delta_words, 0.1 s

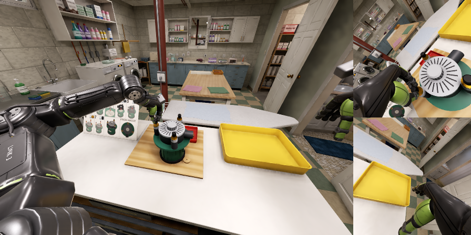R 470 219 290, 0 100 -1, 50 1 87, 96, tips 15 -12 123, 21 106 124, 4 106 125, -13 107 122, -28 104 102. L -100 323 479, -5 100 5, -43 3 -90, 9, tips 15 -30 124, 24 -54 125, 7 -56 126, -10 -43 56, -22 -42 51. Base. Camera 1428, 0 55 84, 100 0 0

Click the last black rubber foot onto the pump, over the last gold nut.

R right 0 L down 2 near 1 close 9t500489497i499502499m499508497r500500500l500500500 B500500500
